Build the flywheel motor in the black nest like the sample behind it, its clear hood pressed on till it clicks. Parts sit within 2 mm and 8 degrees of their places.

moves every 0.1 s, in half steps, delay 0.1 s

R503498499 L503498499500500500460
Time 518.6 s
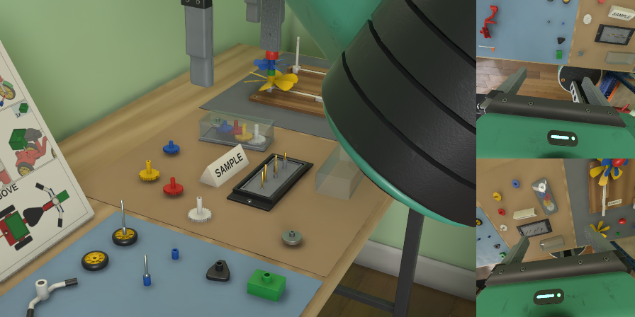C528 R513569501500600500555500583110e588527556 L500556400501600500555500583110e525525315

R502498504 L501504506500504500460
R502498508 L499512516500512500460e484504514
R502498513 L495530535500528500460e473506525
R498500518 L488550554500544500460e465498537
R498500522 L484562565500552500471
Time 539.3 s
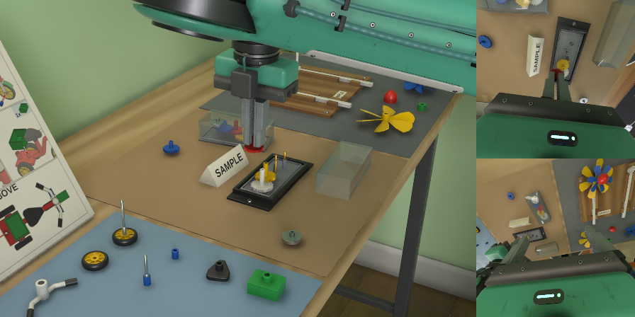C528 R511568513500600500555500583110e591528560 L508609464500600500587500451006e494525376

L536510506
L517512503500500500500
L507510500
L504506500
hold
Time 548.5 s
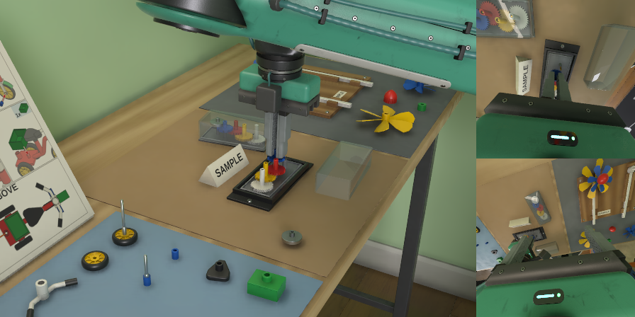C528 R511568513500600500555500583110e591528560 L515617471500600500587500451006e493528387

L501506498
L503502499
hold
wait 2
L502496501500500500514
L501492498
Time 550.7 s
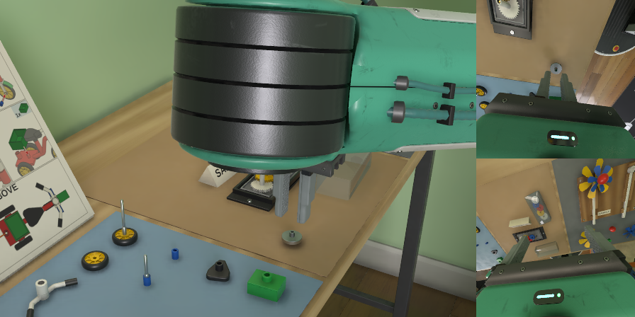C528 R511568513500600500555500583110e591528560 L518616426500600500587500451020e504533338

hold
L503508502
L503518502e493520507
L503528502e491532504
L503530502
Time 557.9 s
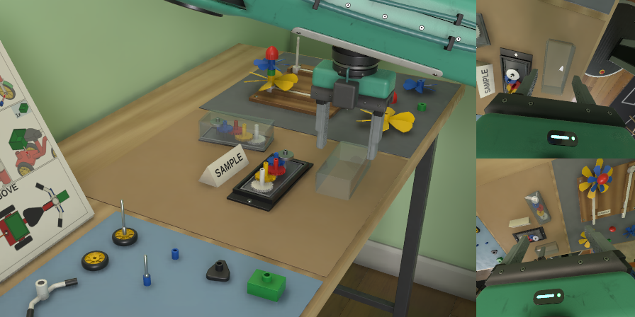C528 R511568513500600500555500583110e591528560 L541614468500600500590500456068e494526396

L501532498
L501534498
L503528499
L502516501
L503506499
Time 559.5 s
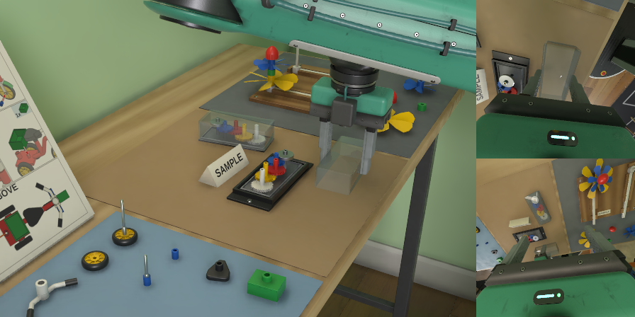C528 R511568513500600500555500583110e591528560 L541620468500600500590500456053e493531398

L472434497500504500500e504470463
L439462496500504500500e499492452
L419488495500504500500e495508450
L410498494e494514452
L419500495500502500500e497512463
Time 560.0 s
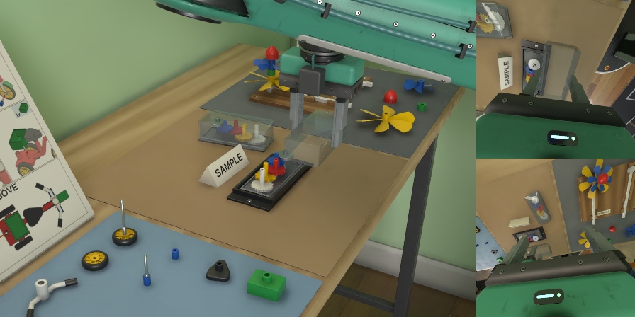C528 R511568513500600500555500583110e591528560 L527609467500600500588500453053e494525387

L435502495
L457506497501502503500
L478510498
L491510499499502502500
L499508502
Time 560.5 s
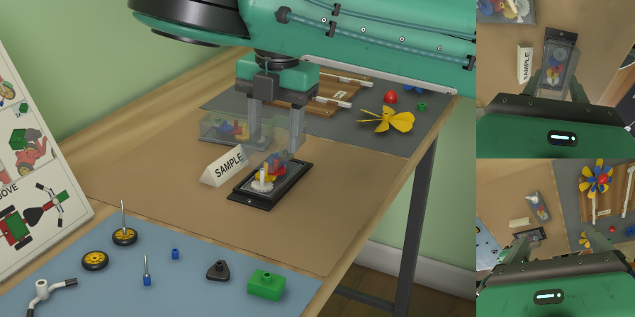C528 R511568513500600500555500583110e591528560 L513611466500600500587500452053e493528380

L502504501
L503500499
hold
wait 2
L504504500
L504510500
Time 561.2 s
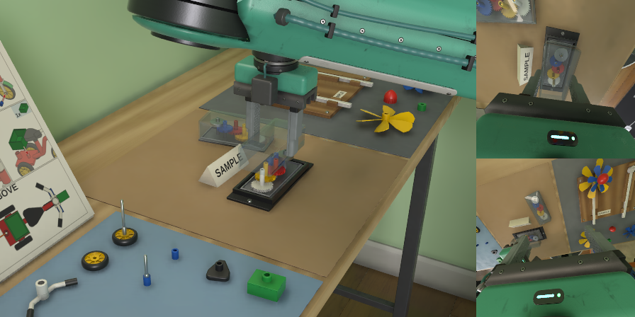C528 R511568513500600500555500583110e591528560 L513612466500600500587500451053e493529380

L504518500
L502524501
L502524501
L503520499
L503514499
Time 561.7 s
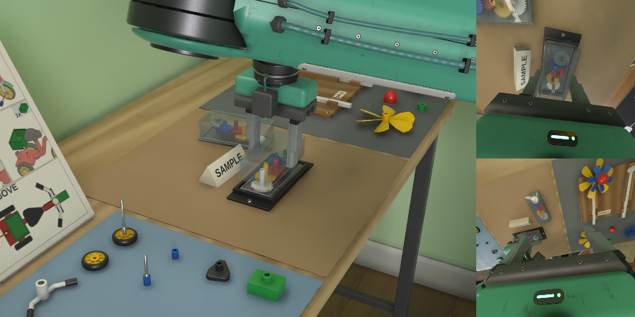C528 R511568513500600500555500583110e591528560 L513618466500600500587500451053e492532381

L501510498
L503506499
L503506499
L502508501
L502512501
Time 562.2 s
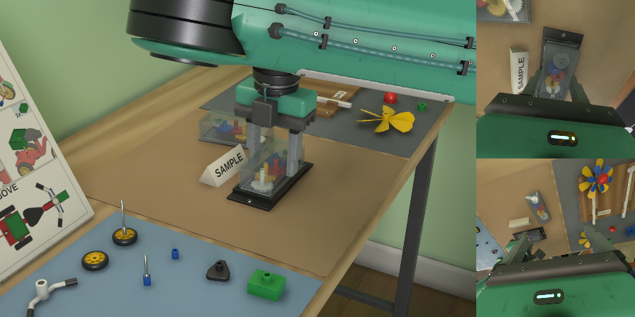C528 R511568513500600500555500583110e591528560 L513621466500600500587500451053e492533382

L502518501
L502524501
L502528501e497512512
L502532501e498512508
hold
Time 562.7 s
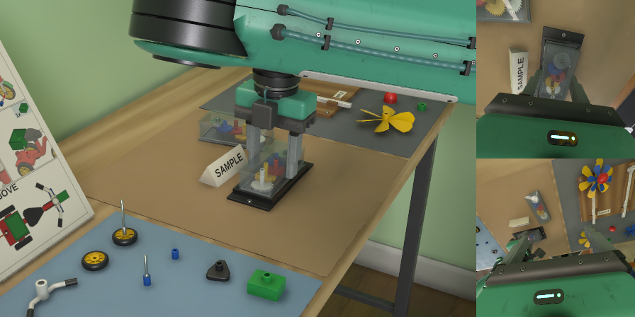C528 R512568513500600500555500583110e591528559 L513622466500600499587500451053e491534382

hold
hold
hold
L503518499
L503506499
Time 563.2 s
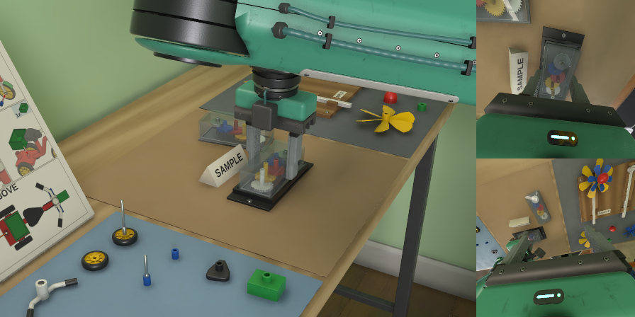C528 R512568513500600500555500583110e591528559 L513622466500600500587500451053e492534382

L503498499
L502492501
hold
L502492501
hold
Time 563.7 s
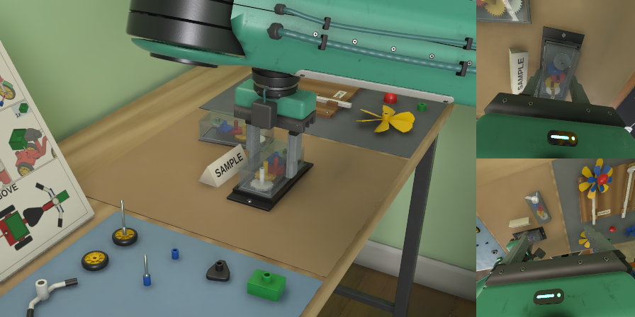C528 R511568513500600500555500583110e591528559 L513621466500600499587500451053e492533382

hold
hold
L503502499
L503506499
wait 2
L502498501500500500515
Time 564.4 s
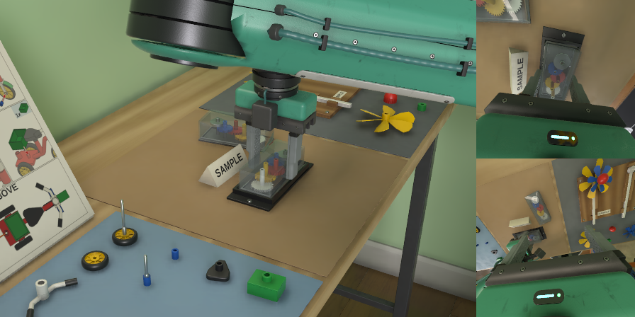C528 R511568513500600500555500583110e591528559 L513622466500600500587500451053e492534382

L502494501
L503480499
L503460499
L503432499e507466488
L503412499e511454486
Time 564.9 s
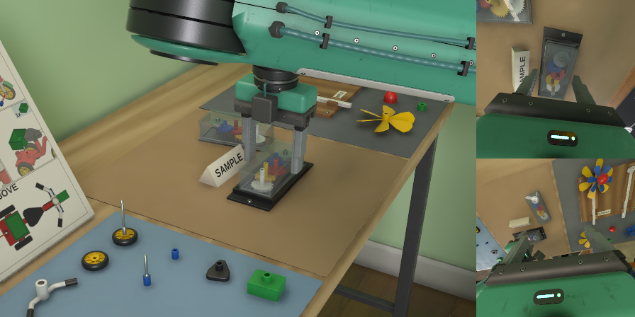C528 R511568513500600500555500583110e591528559 L513618466500600500587500451068e492532381

L503414499e510462487
L503432499e508472491
L502456501
L502474501
L503486499
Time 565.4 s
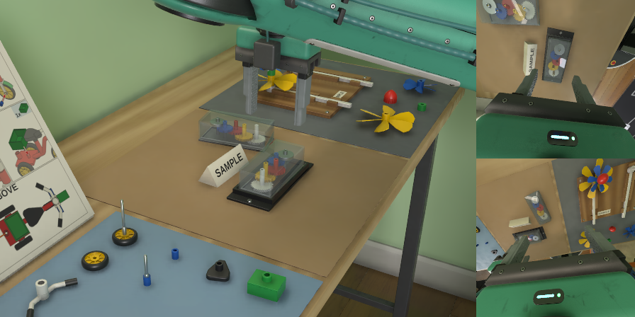C528 R511568513500600500555500583110e591528560 L513599466500600500587500451068e495522377

hold
hold
hold
hold
hold
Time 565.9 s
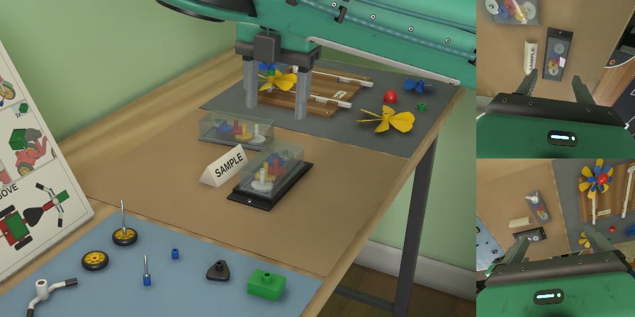C528 R511568513500600500555500583110e591528560 L513597466500600500587500451068e495522377

hold
hold
hold
hold
hold
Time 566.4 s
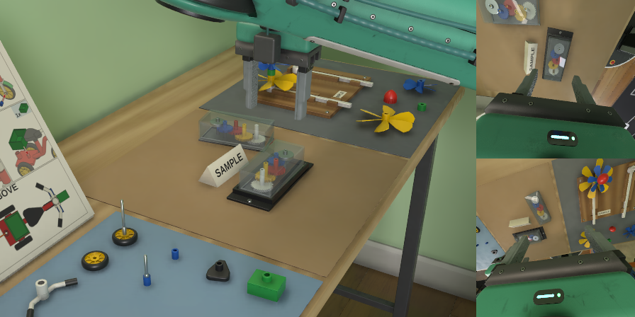C528 R511568513500600500555500583110e591528560 L513597466500600500587500451068e495522377

done
